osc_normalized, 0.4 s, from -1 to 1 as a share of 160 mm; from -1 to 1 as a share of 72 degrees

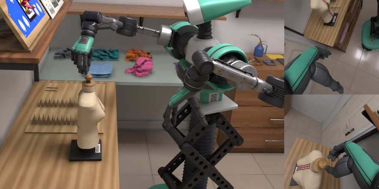R 582 40 395, 1 0 -100, 57 82 1, 19, tips 15 29 125, 24 64 125, 7 64 126, -10 40 66, -21 39 59. L 338 494 362, -23 27 -93, -60 72 36, 96, tips 15 12 123, 21 -106 124, 4 -106 125, -13 -107 122, -28 -104 102. Base. Camera 843 1387 910, -32 -85 -41, -94 33 6

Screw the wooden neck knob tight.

[0.000, 0.000, 0.000, 0.000, 0.000, 0.000, -0.03, 0.001, -0.089, 0.000, 0.000, 0.090, 0.000, 0.000, 0.091, 0.000, 0.000, 0.000, 0.000, 0.000, 0.000, 0.000, 0.000, 0.000, 0.000, 0.000, 0.000, 0.000, -1.00, 0.000, 0.000, 0.000, 0.000, 0.000, 0.000, 0.000, 0.000, 0.000, 0.000, 0.000, 0.000, 0.000, 0.000, 0.000, 0.000, 0.000, 0.000]
